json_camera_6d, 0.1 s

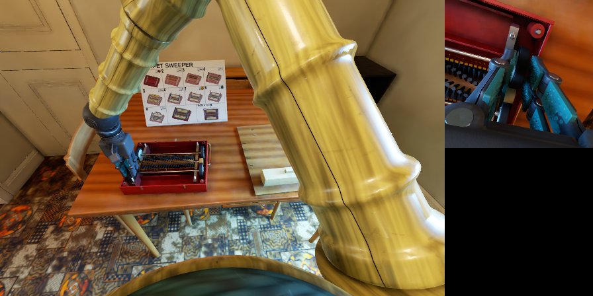R -337 74 676, -1 72 69, -100 2 -4, 20. Base. Head -8 44. Camera 1371, 0 -71 -70
{"arm": {"position": [-0.337, 0.074, 0.676], "rotation": [0.044, 0.693, -0.720, -0.999, 0.021, -0.040], "gripper": 0.020}, "base": [0.000, 0.000, 0.000], "head": [-0.148, 0.776]}

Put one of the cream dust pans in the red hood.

{"arm": {"position": [-0.337, 0.071, 0.673], "rotation": [0.043, 0.693, -0.720, -0.999, 0.020, -0.041], "gripper": 0.027}, "base": [0.000, 0.000, 0.000], "head": [-0.148, 0.776]}
